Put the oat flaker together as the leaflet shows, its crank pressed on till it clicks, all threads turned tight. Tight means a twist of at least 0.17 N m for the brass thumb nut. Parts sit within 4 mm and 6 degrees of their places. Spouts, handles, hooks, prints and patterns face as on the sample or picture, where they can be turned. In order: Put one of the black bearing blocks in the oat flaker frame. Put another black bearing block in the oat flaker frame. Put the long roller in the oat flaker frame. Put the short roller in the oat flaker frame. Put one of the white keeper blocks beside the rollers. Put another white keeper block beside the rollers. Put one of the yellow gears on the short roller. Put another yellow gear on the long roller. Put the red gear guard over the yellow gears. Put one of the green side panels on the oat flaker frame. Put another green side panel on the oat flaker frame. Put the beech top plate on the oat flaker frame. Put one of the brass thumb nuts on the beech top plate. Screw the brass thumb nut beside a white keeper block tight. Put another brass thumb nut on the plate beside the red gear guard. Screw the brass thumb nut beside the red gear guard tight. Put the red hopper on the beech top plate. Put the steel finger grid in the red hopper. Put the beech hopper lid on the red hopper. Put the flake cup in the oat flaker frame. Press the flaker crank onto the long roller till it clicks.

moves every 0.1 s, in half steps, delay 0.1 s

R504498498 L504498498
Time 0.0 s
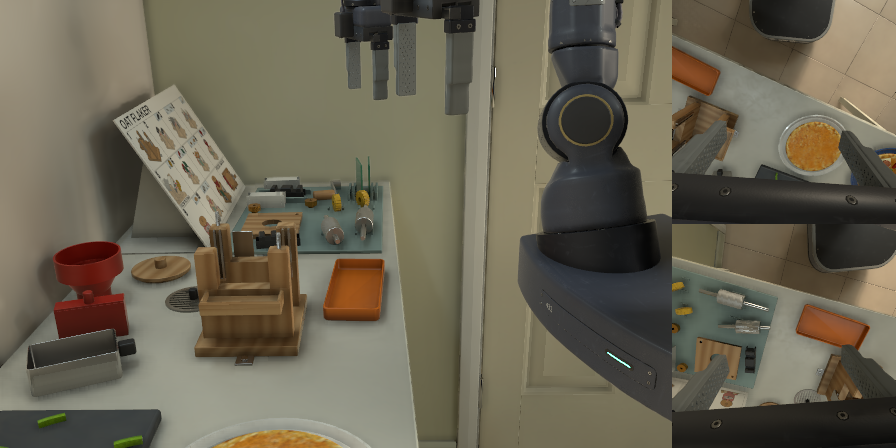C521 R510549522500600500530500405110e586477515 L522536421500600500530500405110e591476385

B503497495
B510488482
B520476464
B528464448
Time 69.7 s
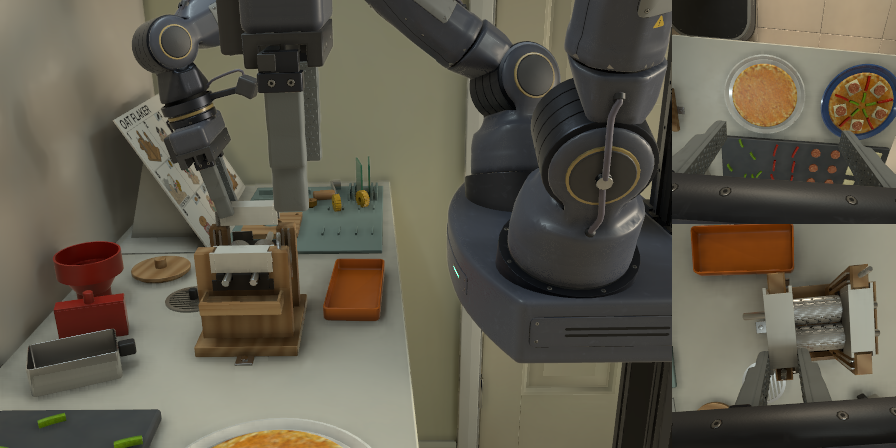C521 R460580474527596500496501400026e502496520 L493538364500600500496500400110e564468395

R503498503
R503498505
hold
hold
hold
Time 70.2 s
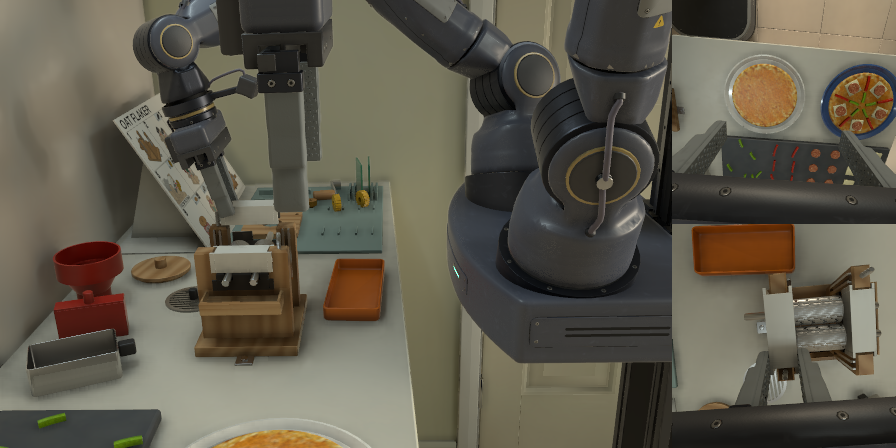C521 R460580474527596500496501400026e502496520 L493538364500600500496500400110e564468395

R503502503498500500500
R503506503
R503510503
R502514501
R502524501
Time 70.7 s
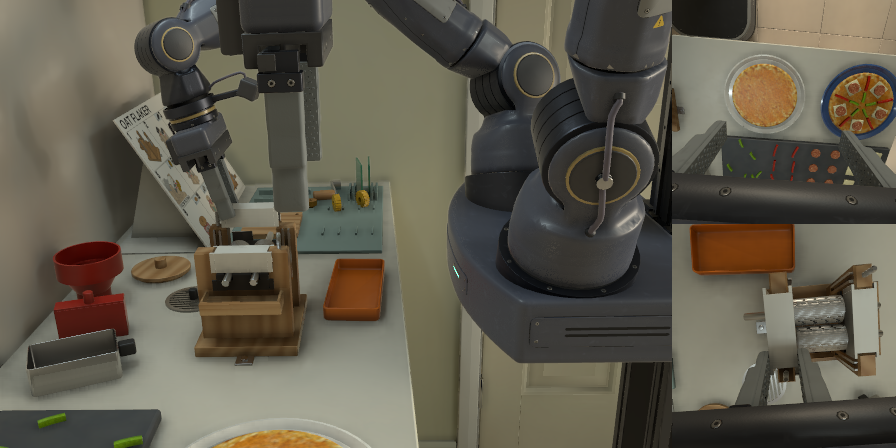C521 R460582474526596499496500400026e501496521 L493538364500600500496500400110e564468395

R502532501
R501528504
R501518504
R502508501
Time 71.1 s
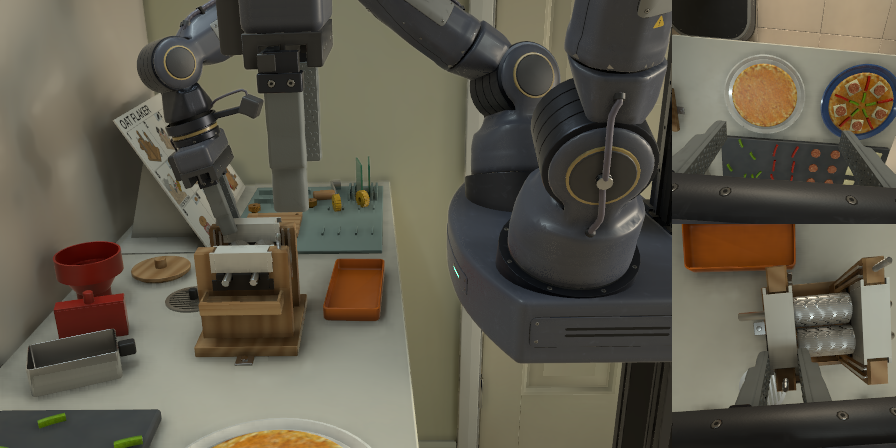C521 R460588474527596499496500400026e500498520 L493538364500600500496500400110e564468395

hold
R502500501
hold
R502500501500500502510
R502500501500500502507
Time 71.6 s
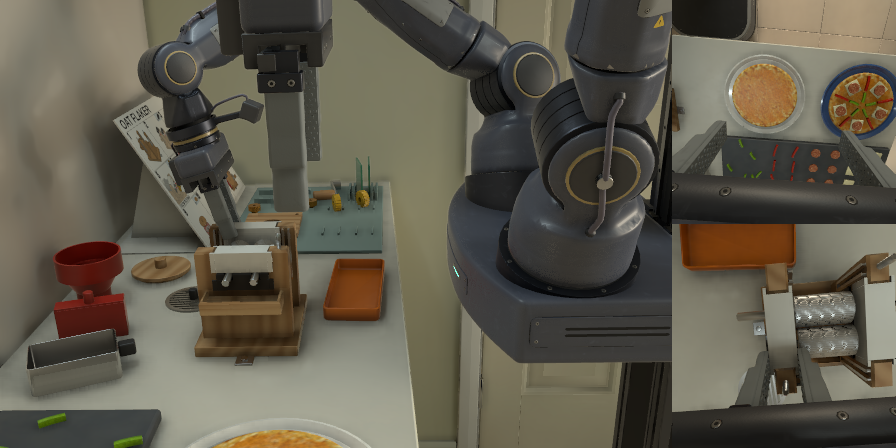C521 R460588474526596499496500400026e500498520 L493538364500600500496500400110e564468395

hold
hold
hold
hold
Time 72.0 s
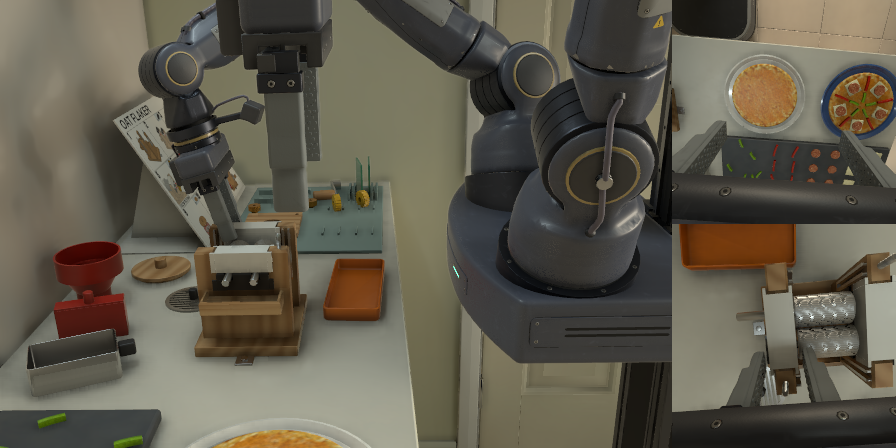C521 R460588474526597499496500400033e500498520 L493538364500600500496500400110e564468395

R500496502
R497484503
R497470505
R515454513e515478521
